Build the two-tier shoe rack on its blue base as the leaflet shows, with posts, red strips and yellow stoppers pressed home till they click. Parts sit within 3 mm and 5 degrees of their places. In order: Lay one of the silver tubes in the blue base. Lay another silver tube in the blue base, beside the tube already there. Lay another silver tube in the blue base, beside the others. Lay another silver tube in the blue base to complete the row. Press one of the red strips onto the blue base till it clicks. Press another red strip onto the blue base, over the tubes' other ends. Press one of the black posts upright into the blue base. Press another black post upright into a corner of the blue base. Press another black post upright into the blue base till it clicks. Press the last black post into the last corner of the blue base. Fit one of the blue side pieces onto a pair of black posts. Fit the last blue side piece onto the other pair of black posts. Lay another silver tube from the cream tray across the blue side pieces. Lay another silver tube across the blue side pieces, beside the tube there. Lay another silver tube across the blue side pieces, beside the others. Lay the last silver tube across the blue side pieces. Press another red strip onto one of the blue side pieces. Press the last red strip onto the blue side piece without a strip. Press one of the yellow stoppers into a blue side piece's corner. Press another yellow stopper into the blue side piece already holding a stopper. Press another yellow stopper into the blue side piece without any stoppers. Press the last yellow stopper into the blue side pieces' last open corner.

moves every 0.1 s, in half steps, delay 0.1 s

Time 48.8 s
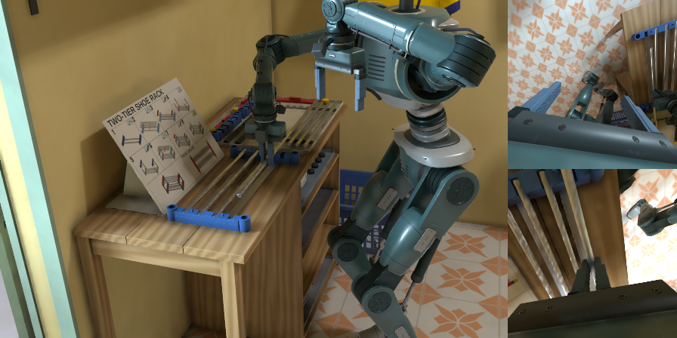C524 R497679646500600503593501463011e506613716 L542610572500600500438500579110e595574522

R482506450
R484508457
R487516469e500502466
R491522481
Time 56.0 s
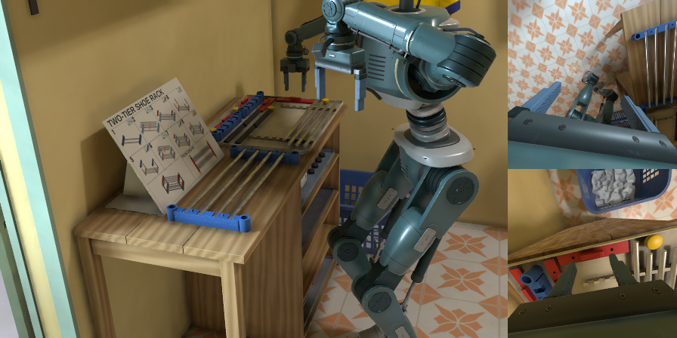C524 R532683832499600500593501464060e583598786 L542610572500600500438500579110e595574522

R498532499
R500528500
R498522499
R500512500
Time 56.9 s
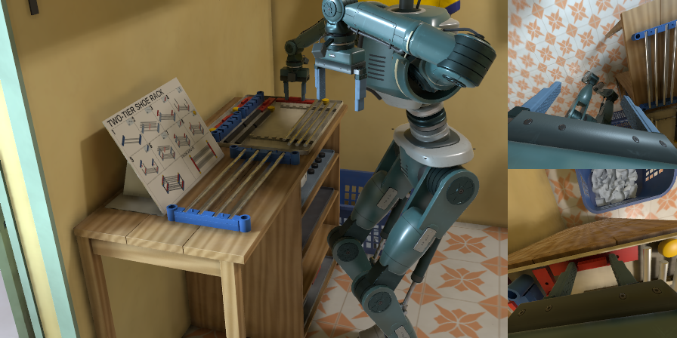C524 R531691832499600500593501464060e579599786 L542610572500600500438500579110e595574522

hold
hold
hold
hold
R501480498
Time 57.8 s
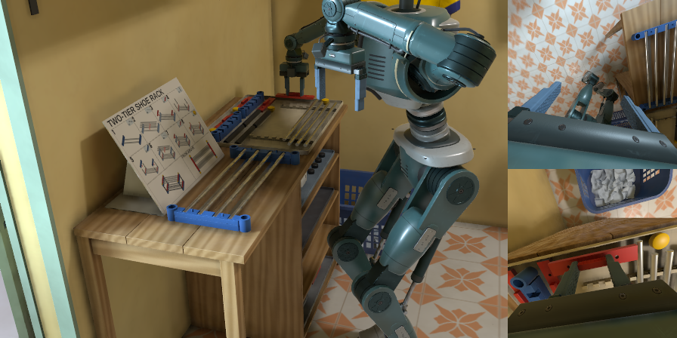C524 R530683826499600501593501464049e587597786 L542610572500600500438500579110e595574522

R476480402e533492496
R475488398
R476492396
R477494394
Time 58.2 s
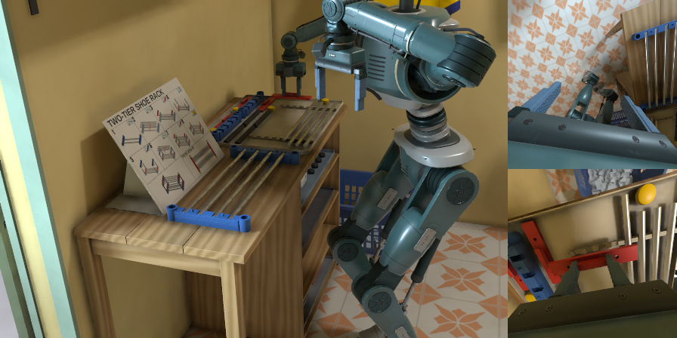C524 R525679805499600501593501464049e592595785 L542610572500600500438500579110e595574522

R476494396
R478496397
R476496396
R476496396e474510504
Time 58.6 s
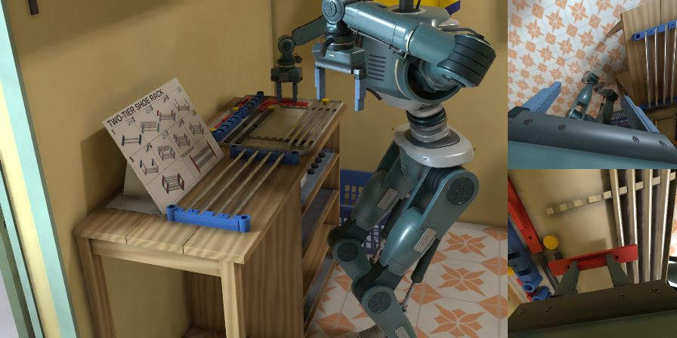C524 R520677782499600501593501464049e589594786 L542610572500600500438500579110e595574522

R477496399
R475496398
R478498397
R476496396
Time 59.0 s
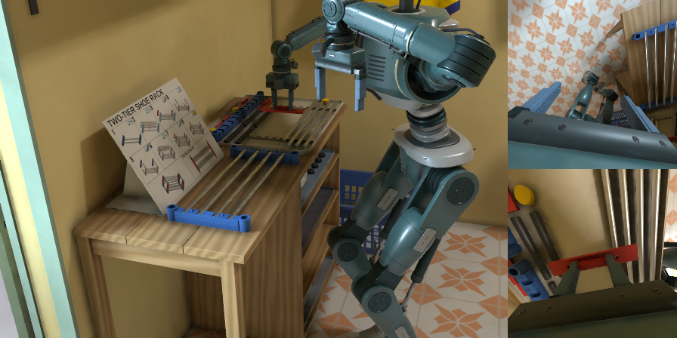C524 R514677756499600501593501464049e578596786 L542610572500600500438500579110e595574522

R475496398
R476496396
R478496397
R477496399
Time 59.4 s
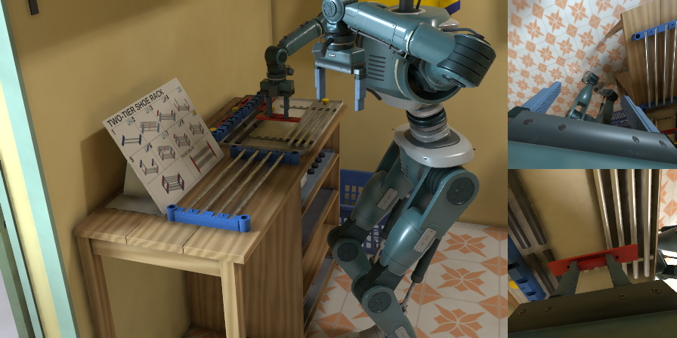C524 R509676735499600501593501464049e561600783 L542610572500600500438500579110e595574522

R475496398e408514467
R477496400e408508459
R477496405
R483498426
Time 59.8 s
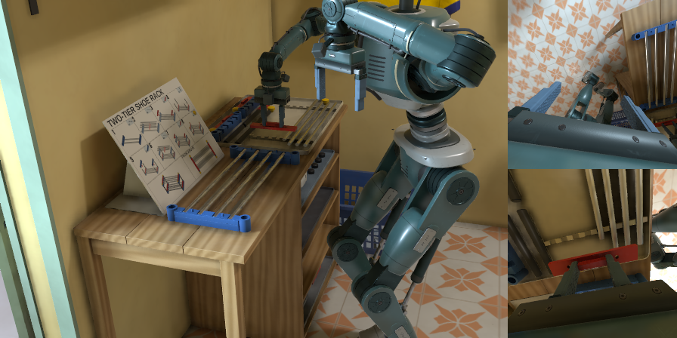C524 R504675713499600500593501464049e540603774 L542610572500600500438500579110e595574522

R490498451
R495498475
hold
hold
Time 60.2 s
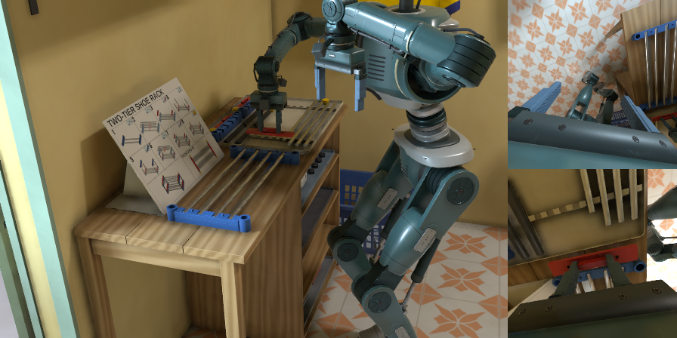C524 R502674703499600500593501464049e534604769 L542610572500600500438500579110e595574522

hold
hold
R491500482
R482502463
R479506452
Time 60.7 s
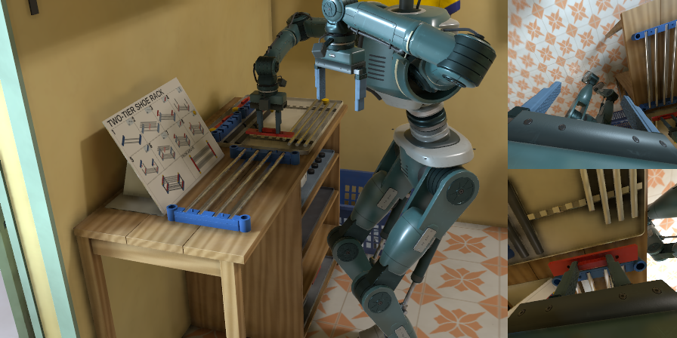C524 R501675701499600500593501464049e531605766 L542610572500600500438500579110e595574522

R480510450
R484514457
R487520469
R493522483
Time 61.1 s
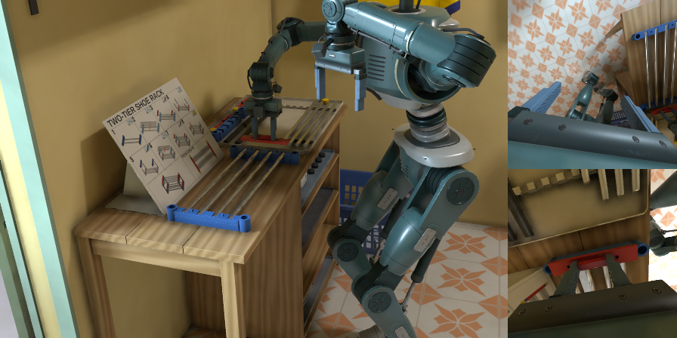C524 R497677691499600500593501464049e524607759 L542610572500600500438500579110e595574522

R500522494500498500500
R500522500
R499520502
R500512500
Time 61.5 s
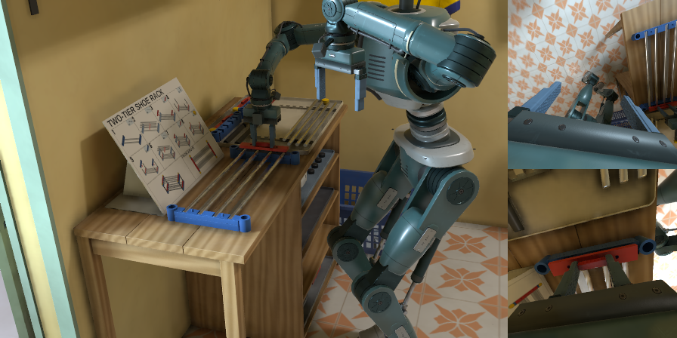C524 R496682689499600500593501464049e523610757 L542610572500600500438500579110e595574522

hold
hold
R500512500
R500522500
R500532500
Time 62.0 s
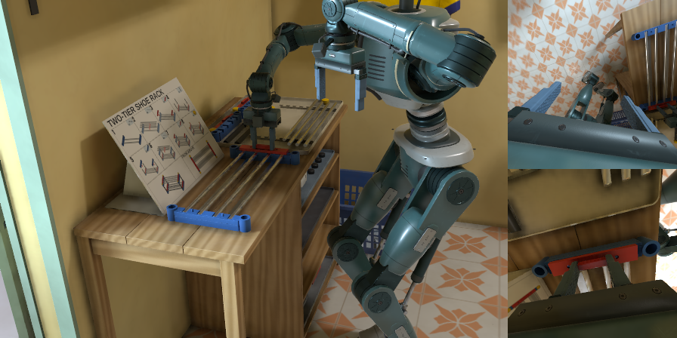C524 R496683689499600500593501464049e523610757 L543610572500600500438500579110e595574522

R500540500e496510492
R500540500
hold
hold
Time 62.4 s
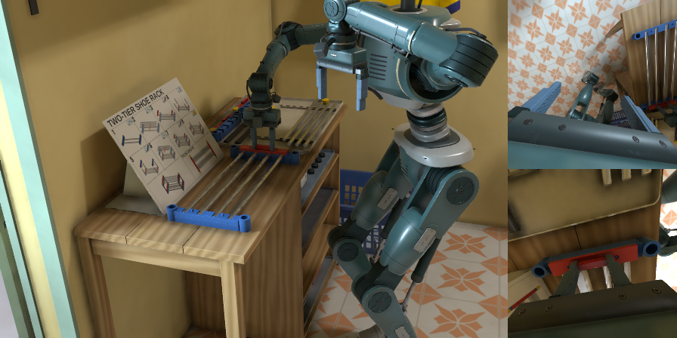C524 R496684689499600500593501464049e523609757 L543610572500600500438500579110e595574522

hold
R500526500
R500510500
R500502500
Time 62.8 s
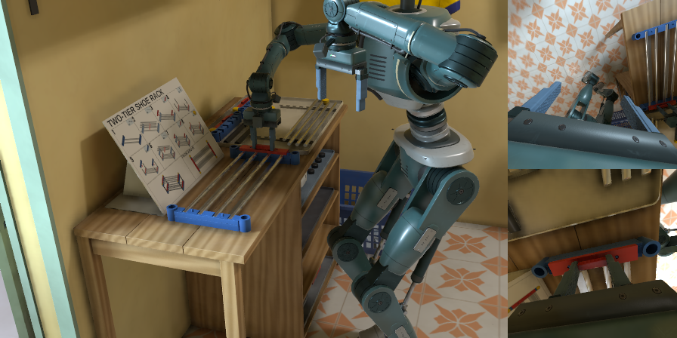C524 R496684689499600500593501464049e523609757 L543610572500600500438500579110e595574522

R500494500
R500492500
hold
hold
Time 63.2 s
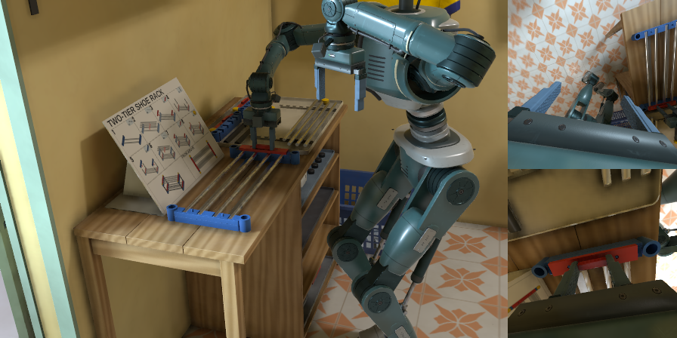C524 R496683689499600500593501464049e523609757 L542610572500600500438500579110e595574522

hold
R500500500
R500506500500500500511
hold
hold
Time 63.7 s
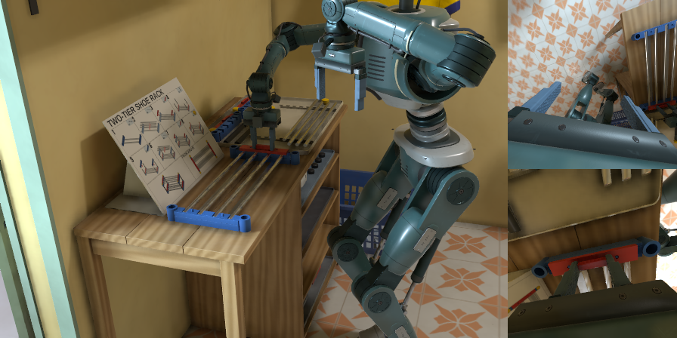C524 R496684690499600500593501464054e523609757 L542610572500600500438500579110e595574522

hold
R500500500
R500482500
R500464506500500500462
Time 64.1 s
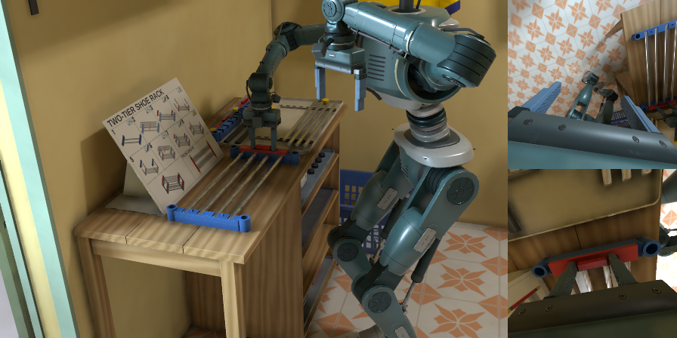C524 R496683690500600500593501464060e523609757 L542610572500600500438500579110e595574522

R503464539
R504476575
R506490596
R503498604
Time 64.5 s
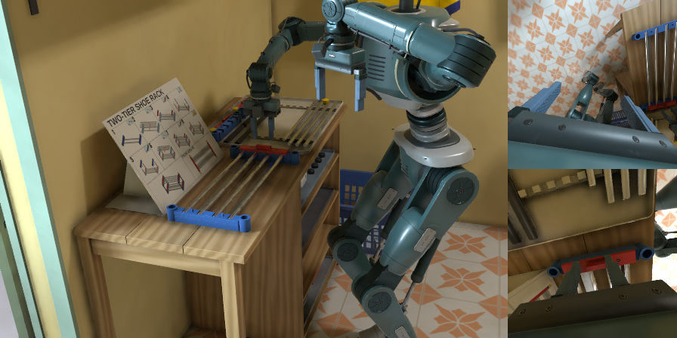C524 R497676701499600500593501464036e533605768 L542610572500600500438500579110e595574522

R504500606
R504502608
R504504608
R504504606
